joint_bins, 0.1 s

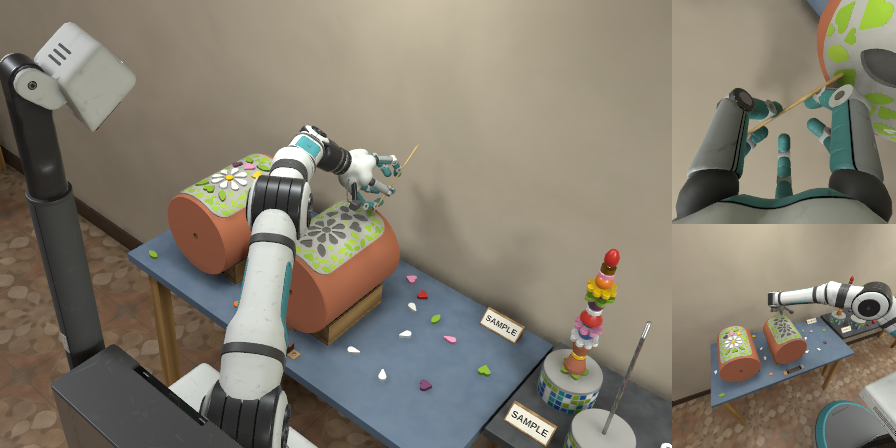R joints -35 57 55 -59 55 -5, 821 311 284, 71 -37 -60, 39 92 -11, 49, tips 0 -17 141, 38 0 145, 23 33 146, -23 33 146, -38 2 144. Torso joints 649. Base. Camera -403 -521 1298, 62 50 -61, 65 -76 4

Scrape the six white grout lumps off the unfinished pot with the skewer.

128 130 124 129 129 126 55 128 128 128 128 128 128 128 128 128 128 128 128 128 128 128 128 128 128 128
